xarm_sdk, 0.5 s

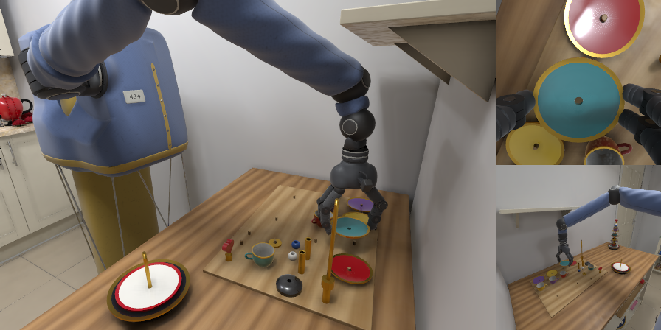R 857 35 82, 5 1 -100, -87 -50 -5, 91, tips 0 -58 177, 15 55 178, -15 56 178. Base. Camera 955 -622 475, -50 79 -35, 85 53 -1
arm.set_servo_cartesian([856.8, 35.3, 82.1, -177.3, -1.1, -60.3])
arm.set_gripper_position(506)
arm.move_thumb(0.0, -57.8, 176.6)
arm.move_index(15.2, 55.3, 178.2)
arm.move_middle(-15.2, 55.6, 177.8)
base.move(0.0, 0.0, 0.0)

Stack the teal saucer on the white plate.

arm.set_servo_cartesian([788.0, -46.4, 135.4, -176.8, -1.1, -60.3])
arm.set_gripper_position(424)
arm.move_thumb(0.0, -47.6, 176.6)
arm.move_index(15.2, 47.6, 178.3)
arm.move_middle(-15.2, 47.7, 177.4)
base.move(0.1, 0.1, 0.0)
